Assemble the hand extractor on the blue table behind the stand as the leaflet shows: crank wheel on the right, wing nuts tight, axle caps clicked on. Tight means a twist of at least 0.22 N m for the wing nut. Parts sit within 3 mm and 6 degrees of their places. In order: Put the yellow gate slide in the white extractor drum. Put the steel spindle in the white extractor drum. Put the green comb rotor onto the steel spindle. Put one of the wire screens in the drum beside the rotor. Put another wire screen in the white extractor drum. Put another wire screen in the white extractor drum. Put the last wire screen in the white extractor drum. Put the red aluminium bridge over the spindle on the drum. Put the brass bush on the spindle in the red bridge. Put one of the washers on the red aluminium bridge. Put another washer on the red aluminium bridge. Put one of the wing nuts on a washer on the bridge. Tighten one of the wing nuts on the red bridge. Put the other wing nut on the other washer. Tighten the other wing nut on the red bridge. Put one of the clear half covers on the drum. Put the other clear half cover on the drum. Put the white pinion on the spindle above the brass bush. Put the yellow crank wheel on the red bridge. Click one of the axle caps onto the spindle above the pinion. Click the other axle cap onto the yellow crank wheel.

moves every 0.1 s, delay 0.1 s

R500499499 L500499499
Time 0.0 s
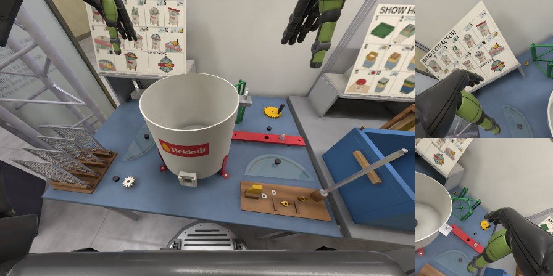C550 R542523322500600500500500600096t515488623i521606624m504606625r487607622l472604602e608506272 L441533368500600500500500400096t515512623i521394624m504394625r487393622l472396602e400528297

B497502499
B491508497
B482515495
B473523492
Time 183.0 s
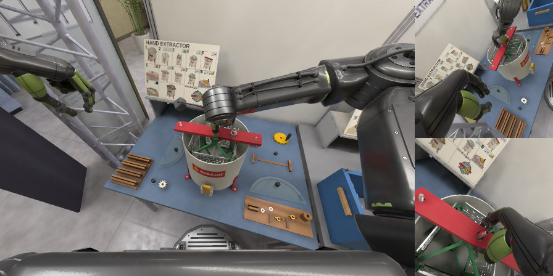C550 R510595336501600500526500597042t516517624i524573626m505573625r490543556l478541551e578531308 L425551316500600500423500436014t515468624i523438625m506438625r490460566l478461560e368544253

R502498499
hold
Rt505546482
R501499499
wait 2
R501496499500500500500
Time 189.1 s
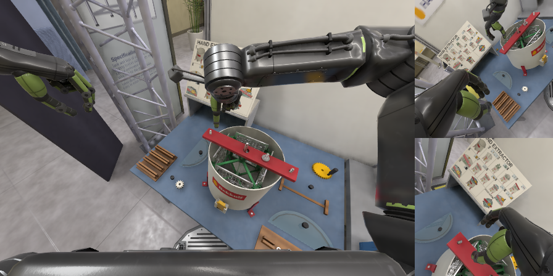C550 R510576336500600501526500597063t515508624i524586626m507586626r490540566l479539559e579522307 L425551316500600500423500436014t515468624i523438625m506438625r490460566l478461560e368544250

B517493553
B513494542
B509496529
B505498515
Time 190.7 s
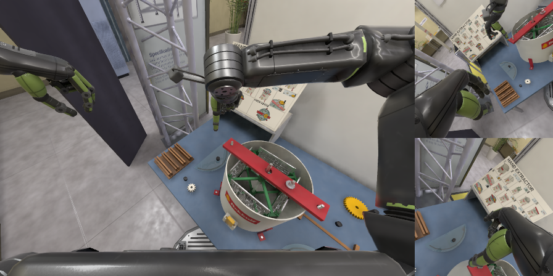C550 R510576336500600501526499597066t515493624i518601625m505547594r490540566l479539559e580522304 L425551316500600500423500436014t515468624i523438625m506438625r490460566l478461560e368544253

Rm501498493
Rm500500495
R502495499t500506502i500488502
R505481500500500501500t500512502m500501498
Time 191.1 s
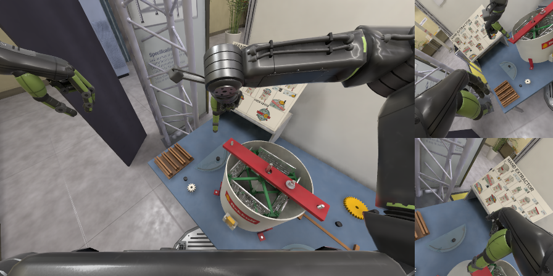C550 R510576336500600501526499597072t515488623i515606624m506543576r490540566l479539559e580522304 L425551316500600500423500436014t515468624i523438625m506438625r490460566l478461560e368544253

R512467502501499502500t500513501i500488499
R524463506501499502500t500511498i500489491
R536466509500500502500t500508494i500488485
R545474512500499503500t500509489i501489485
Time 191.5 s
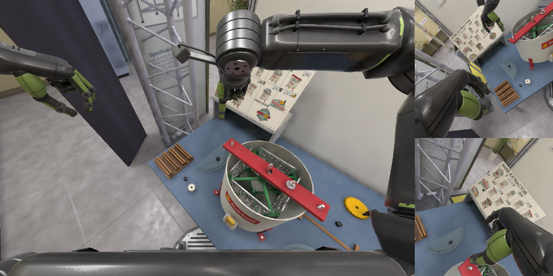C550 R515565338498600502525499597049t515502624i515588623m506544574r490540566l479539559e587519300 L425551316500600500423500436014t515468624i523438625m506438625r490460566l478461560e368544253

R550484514501499503500t500511484i500497492e540507477
R552492515501499502500t500505491i501497497
R553497515501499502500t500505493
R552501515500500502500t499502500i500497499
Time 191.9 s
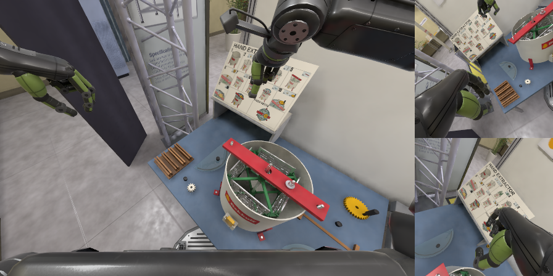C550 R535557344493600502524499597032t516515609i516578608m506544574r490540566l479539559e603522290 L425551316500600500423500436014t515468624i523438625m506438625r490460566l478461560e368544253

R552503515500500502500t501510497i501491497m500500497r500501498l500501498
R552504515501499502500t500502499i500497499m500500499r500501500l500501500e526516476
R553504515501499503500t501499498i500503500m500500501r500500501l500500501
R552504514
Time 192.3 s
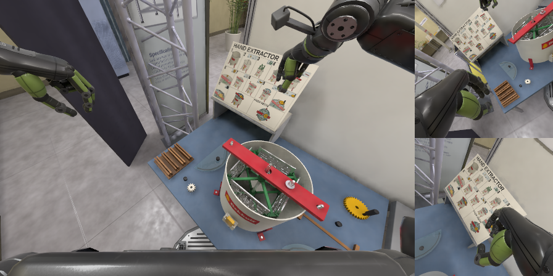C550 R558558351490599502523500597021t516521607i517571606m506544572r490541565l479540558e616530280 L425551316500600500423500436014t515468624i523438625m506438625r490460566l478461560e368544253

R552506514501500502500
R551508515501499503500
R550512514
R548518513501499502500
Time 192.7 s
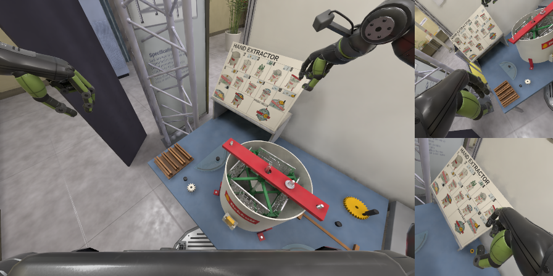C550 R580561359485599503521500598028t516518606i517576607m506544574r490540566l478539560e623537272 L425551316500600500423500436014t515468624i523438625m506438625r490460566l478461560e367544253

R545524512501499502500e507510489
R540531511501500502500
R534537509501500503500
R527544507501499503500
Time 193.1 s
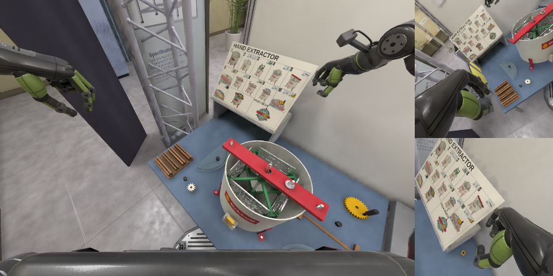C550 R600571365482598504520500598028t516518606i517576607m506544574r490540566l478539560e626542268 L425551316500600500423500436014t515468624i523438625m506438625r490460566l478461560e367544253

R520547505501499502500
R514550503501499502500
R508551501501499502500
R504552499501500502500
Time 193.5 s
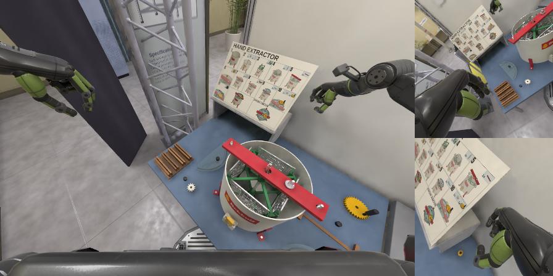C550 R610595368477597504518500598028t516518606i517576607m506544574r490540566l478539560e627551266 L425551316500600500423500436014t515468624i523438625m506438625r490460566l478461560e367544253

R502552498501500502500e499512504
R500552498501499503500e497512507
R499552499501499503500e496515507
R500553499500499502500e494519509
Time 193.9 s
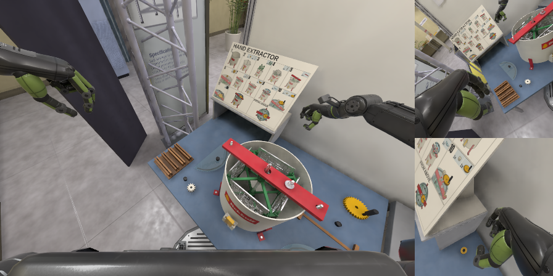C550 R610617368473596505517500598028t516518606i517576607m506544574r490540566l478539560e627556267 L425552316500600500423500436014t515468624i523438625m506438625r490460566l478461560e367544253

R500552498500499502500e492521512
R500551499501499503500
R500552499
R500552498501499502500
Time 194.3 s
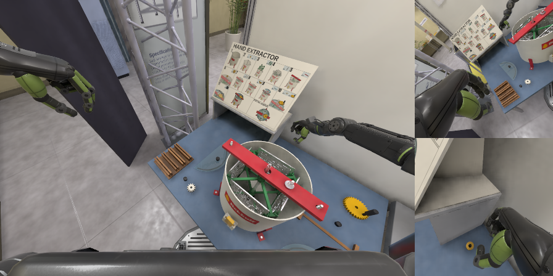C550 R610644368469595504516501599028t516518606i517576607m506544574r490540566l478539560e622569273 L425552316500600500423500436014t515468624i523438625m506438625r490460566l478461560e367544252

R500549498501499503500
R500543498
R500532499
R500516499
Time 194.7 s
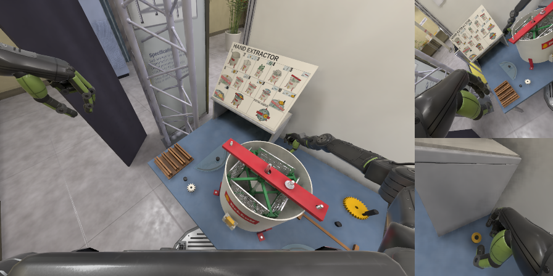C550 R610664368466594505515500599028t516518606i517576607m506544574r490540566l478539560e614583277 L425552316500600500423500436014t515468624i523438625m506438625r490460566l478461560e367544252

R500504499
hold
hold
hold
hold
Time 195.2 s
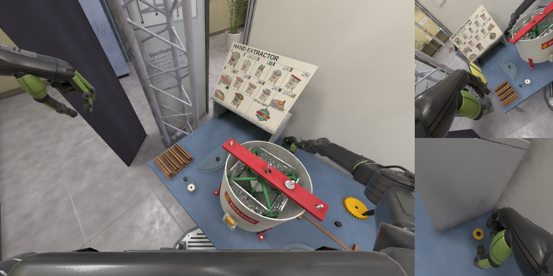C550 R610667368466594505515500599028t516518606i517576607m506544574r490540566l478539560e613585277 L425552316500600500423500436014t515468624i523438625m506438625r490460566l478461560e367544252

R499498499
hold
hold
R499500500i500499500
R495504503t500505500i500496501
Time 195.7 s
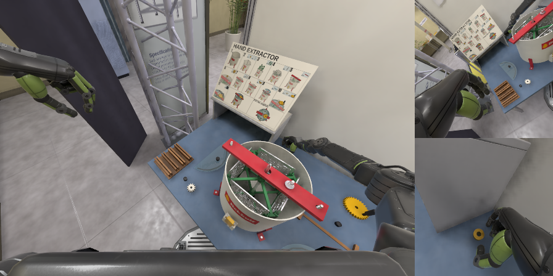C550 R610667368466594505515500599028t516518606i517576607m506544574r490540566l478539560e614584277 L425552316500600500423500436014t515468624i523438625m506438625r490460566l478461560e367544252

R491508506i500496501
R493512505i500495500
R497514501i501495500
R500509499i501495500
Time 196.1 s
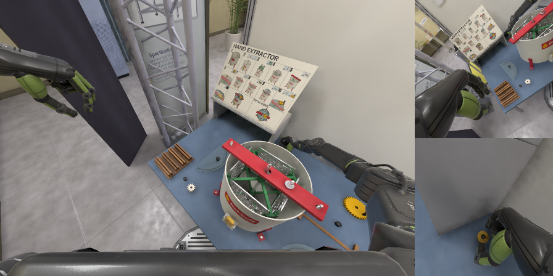C550 R608670370466594505515500599021t516522606i517572608m506544574r490540566l478539560e610588280 L425552316500600500423500436014t515468624i523438625m506438625r490460566l478461560e367544252

Rt500498500i501495500
R500499499t500496500i500495500
Ri500495500
Ri500495500
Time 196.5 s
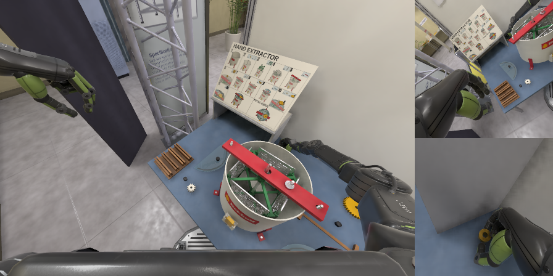C550 R608673370466594505515500599019t516521606i518566608m506544574r490540566l478539560e607590281 L425552316500600500423500436014t515468624i523438625m506438625r490460566l478461560e367544252

Ri501495500
Ri501495500
Ri501495500
Ri500495500
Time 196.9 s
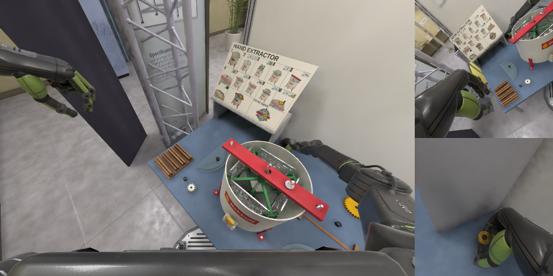C550 R608673370466594505515500599018t516519606i519559608m506544574r490540566l478539560e607590281 L425552316500600500423500436014t515468624i523438625m506438625r490460566l478461560e367544252

Rt500501500i500499499
Rt500504499i500498498m500500499r500500499l500500499
Rt500507499i501496497m500500497r500500497l501500497
R500497499i501494497
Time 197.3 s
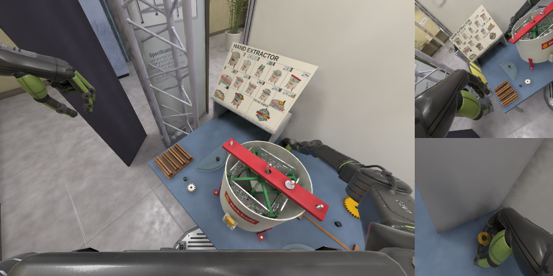C550 R608673370466594505515500599016t516521606i518558608m506544574r490540565l478539559e607590281 L425552316500600500423500436014t515468624i523438625m506438625r490460566l478461560e367544252

R500486499t500506499i501492497m500500497r500500497l501501497
R501475500m500500497r500500497e518479496
R501472500m500500497l500500498
R500477499t500503497i502491495m500500497r500500497l500500498
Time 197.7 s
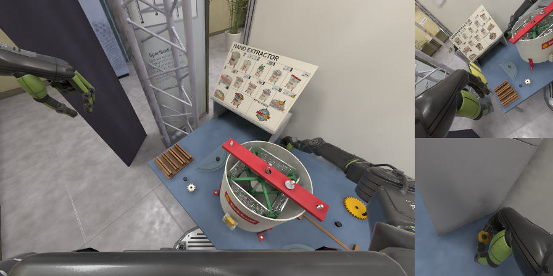C550 R608666370467594505515500599013t517524608i518559609m506544569r490540561l479540556e614582279 L425551316500600500423500436014t515468624i523438625m506438625r490460566l478461560e367544253

R499486499
R499494499m500500497r500501497l500501498
hold
Rt499503498m500500497r500501498l500501498
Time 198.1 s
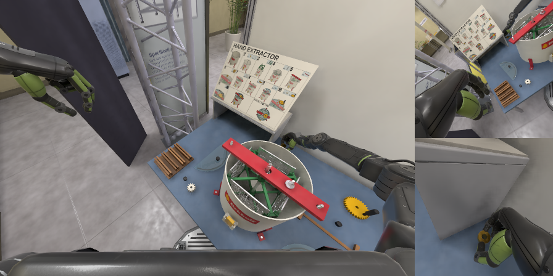C550 R608661370467594505515500599013t517524607i518559609m506544567r490540559l479540553e615580278 L425551316500600500423500436014t515468624i523438625m506438625r490460566l478461560e367544253

hold
B499503494
Rm500501499r500501499l500501499 B497508484
B494514472
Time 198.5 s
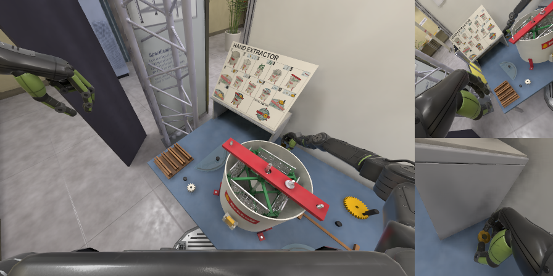C550 R607661370466594505515500599013t517524607i518559609m506544564r490541557l478541552e615579278 L425551316500600500423500436014t515468624i523438625m506438625r490460566l478461560e367544253

B492519462
B490524453
B489528444
B488532436
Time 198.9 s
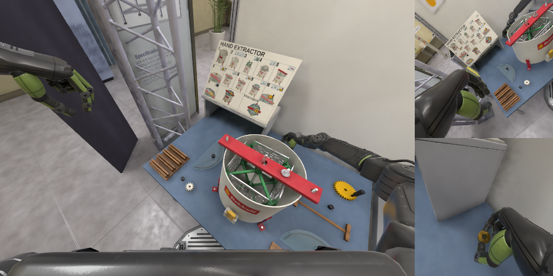C550 R607661370466594505515500599013t517524607i518559609m506545563r490542556l478542551e615579278 L425551316500600500423500436014t515468624i523438625m506438625r490460566l478461560e367544252

R499499500 B487535431
B486537427
B486539424
B486539423
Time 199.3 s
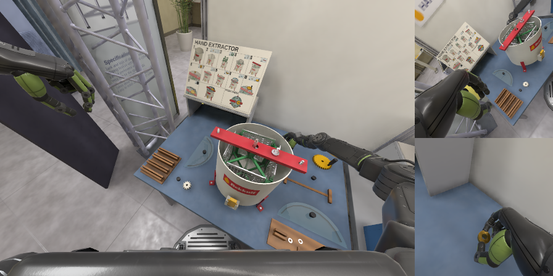C550 R607661370466594505515500599013t517524607i518559609m506545563r490542556l478542551e615580278 L425551316500600500423500436014t515468624i523438625m506438625r490460566l478461560e367544253

B486538424
B486537427
B487535432
B488531438
